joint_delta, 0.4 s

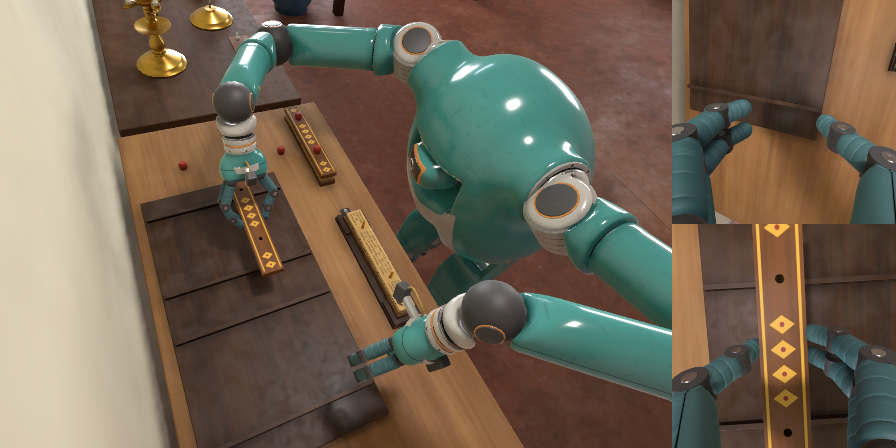R joints 89 58 -51 104 -88 80 -117, 514 -84 90, 3 38 -92, 100 -1 3, 37, tips 0 -28 145, 12 26 146, -12 26 146. L joints 76 113 -45 134 -78 57 -129, 428 295 149, 35 -22 -91, -94 -8 -34, 58, tips 0 38 145, 12 -37 146, -12 -37 146. Torso joints 399. Base. Camera 644 445 793, -33 -51 -80, -91 41 11

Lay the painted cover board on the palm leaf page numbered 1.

R487509498685463490677486t500514496i500489497m500489497 L500500500500500500500501t500500500i500500500m500500500 B500500500
